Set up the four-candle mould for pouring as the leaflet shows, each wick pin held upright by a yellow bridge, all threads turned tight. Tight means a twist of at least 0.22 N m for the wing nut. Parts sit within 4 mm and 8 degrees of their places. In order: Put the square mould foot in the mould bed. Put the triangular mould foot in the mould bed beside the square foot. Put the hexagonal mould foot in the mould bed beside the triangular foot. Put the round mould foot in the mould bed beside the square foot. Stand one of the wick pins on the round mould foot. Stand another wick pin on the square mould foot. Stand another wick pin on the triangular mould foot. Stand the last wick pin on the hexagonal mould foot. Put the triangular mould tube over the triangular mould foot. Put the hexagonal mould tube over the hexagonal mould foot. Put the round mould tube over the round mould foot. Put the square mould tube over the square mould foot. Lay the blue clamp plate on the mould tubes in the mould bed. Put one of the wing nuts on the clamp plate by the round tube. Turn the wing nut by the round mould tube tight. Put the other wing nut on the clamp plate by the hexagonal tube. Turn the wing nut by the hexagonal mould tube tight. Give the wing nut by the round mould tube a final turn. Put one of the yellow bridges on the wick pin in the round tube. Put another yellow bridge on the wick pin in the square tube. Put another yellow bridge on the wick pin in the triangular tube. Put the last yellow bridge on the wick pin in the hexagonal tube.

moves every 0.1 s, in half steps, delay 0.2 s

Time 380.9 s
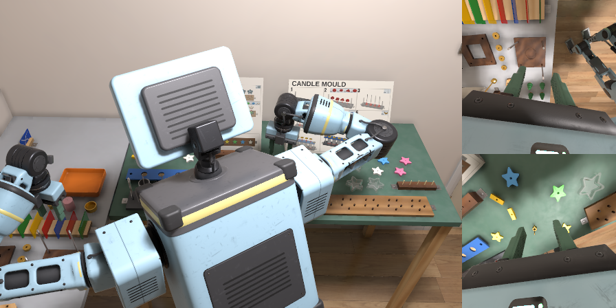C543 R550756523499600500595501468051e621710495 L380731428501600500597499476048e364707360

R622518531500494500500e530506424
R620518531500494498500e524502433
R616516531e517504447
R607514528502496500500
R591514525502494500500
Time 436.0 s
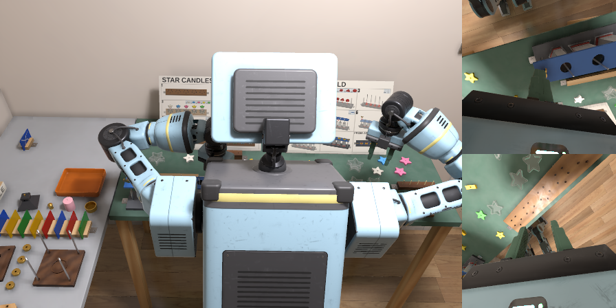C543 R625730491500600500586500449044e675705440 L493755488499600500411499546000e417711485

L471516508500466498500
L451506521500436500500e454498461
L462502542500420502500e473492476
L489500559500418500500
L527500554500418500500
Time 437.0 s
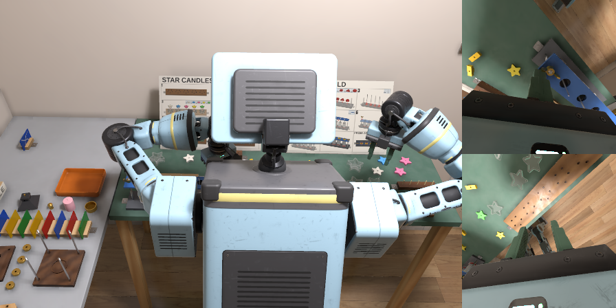C543 R625730491500600500586500449044e675706440 L495758495499600499418499443000e419712486

L447502475500418498500e450500459
L441502509500418500500e446500455
L460500542498418502500e471496474
L491500562498418500500e500496500
L529502552500418500500e530496528
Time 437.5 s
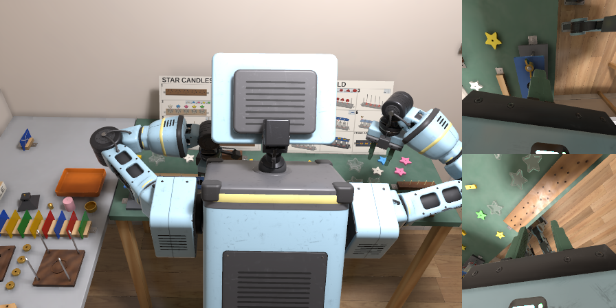C543 R625730490500600500586500449044e675706440 L487759489500600500480500402000e412711480

L555502527500418500500
L557500489502418502500
L543500456502418500500
L507500442500420498500
L469500446500418498500e467494474
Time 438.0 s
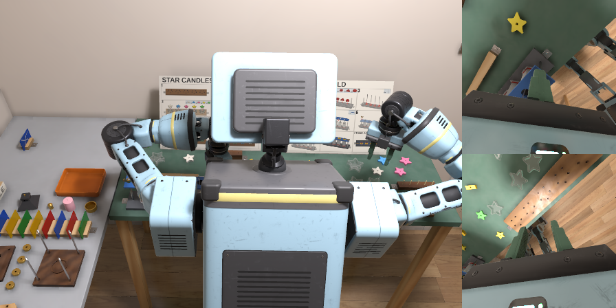C543 R625730491500600500586500449044e675705440 L495759495499600500553500415000e419710486

L445500477500418500500e444490457
L441500511498418500500
L463500544498418500500
L495502560500418500500
L531500550500418502500
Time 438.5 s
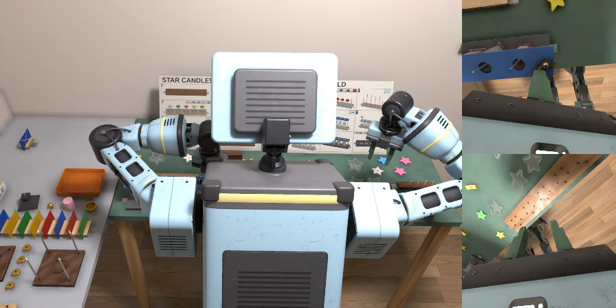C543 R625730490500600500586500449044e675705440 L488759488500600500595500468000e412708480

L555500525500420502500e550488543
L557502487502420500500
L539500454502418500500
L501500440502418498500
L467500448500418498500
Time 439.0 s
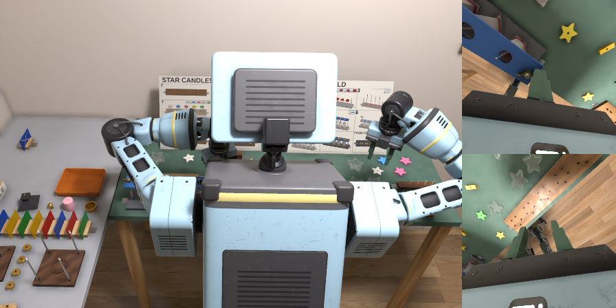C543 R625730491500600500586500449044e675705440 L496759495499600500587501549000e419707486

L445502479498418498500e444496455
L441498511498424500500
L461486516500452502500
L485476511500482502517
L510482509
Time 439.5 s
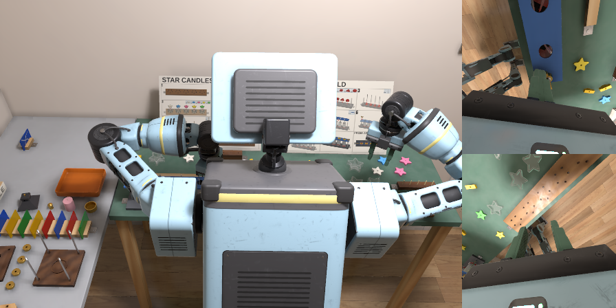C543 R625730490500600500586500449044e675705440 L486759489500600500533500594000e411706479

L523492511500500500534
L527498514
L525500513
L516500509
L506500502
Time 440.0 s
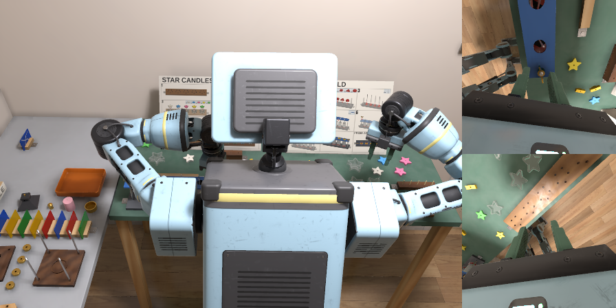C543 R625730491500600500586500449044e675705440 L490756492500600500530500596034e413705481

hold
hold
L498514500
L498526500
L500528500
L500524500
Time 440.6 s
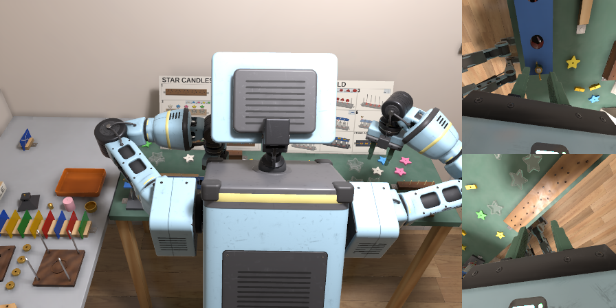C543 R625730491500600500586500449044e675705440 L491757492500600500530500596034e415705483

L500514498
hold
L500500500
L500500500500502500466
hold
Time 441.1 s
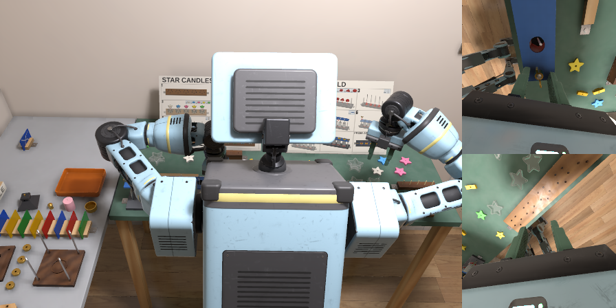C543 R625730491500600500586500449044e675705440 L491762492500600500530500595034e415708483

hold
hold
hold
hold
L500500500500536500500
L500500500500574500500e500498500
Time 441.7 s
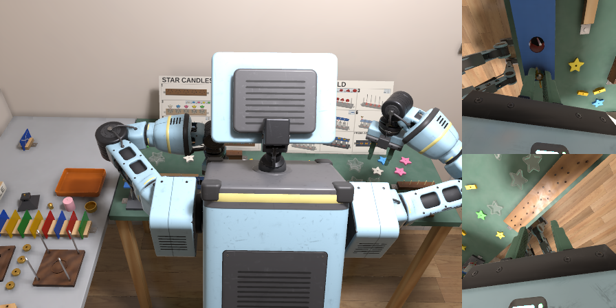C543 R625730491500600500586500449044e675705440 L491762492500600500530500595015e415708483

L500500500500590500500
L500500500500590500500
L500500500500590500500
L500500500500590500500e500502500
L500500500500592500500
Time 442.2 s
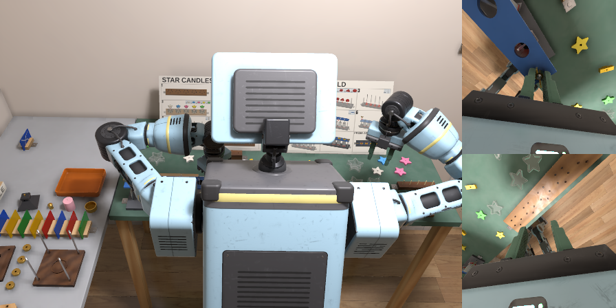C543 R625730490500600500586500449044e675705440 L491762492500600500574500568015e415708483

L500500500500590500500
L500500500500590500500e502500500
L500500500500590500500
L500500500500590500500
L500500500500590500500
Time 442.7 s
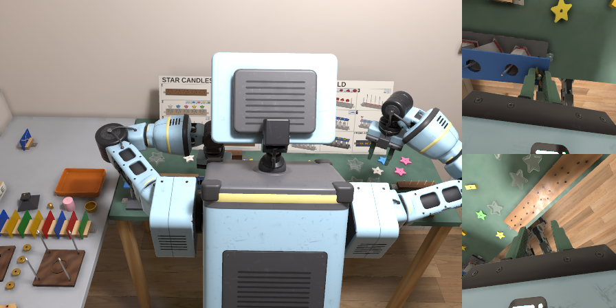C543 R625730491500600500586500449044e675706440 L491762492500600500598500481015e415709483

L500500500500590500500e502498500
L500500500500590500500
L500500500500590500500
L500500500500590502500
L500500500500590502500
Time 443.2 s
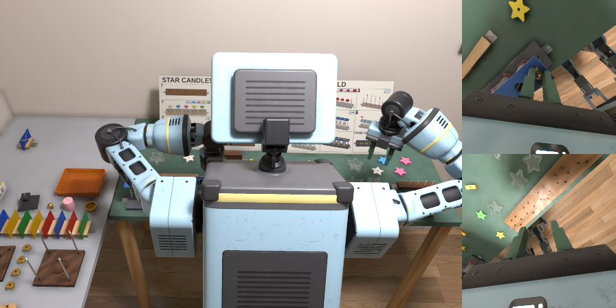C543 R625730491500600500586500449044e675706440 L491762492500600500552500414015e415710483

L500500500500592500500e500498500
L500500500500592500500
L500500500500590500500
L500502500500592500500
L500502500500590500500e502500500
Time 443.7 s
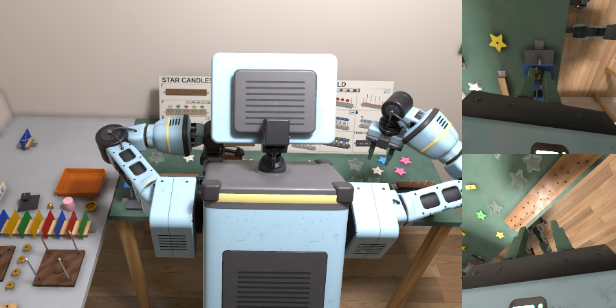C543 R625730490500600500586500449044e675706440 L491762492500600500478500402015e415711483

L500502500500570500500
L500502500500548500500
L500500500500486500500
hold
hold
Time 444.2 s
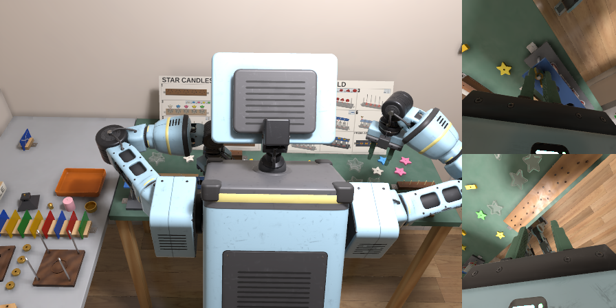C543 R625730490500600500586500449044e675706440 L491762492500600500419500441015e415711483

hold
hold
L500500500500498500512
hold
hold
hold
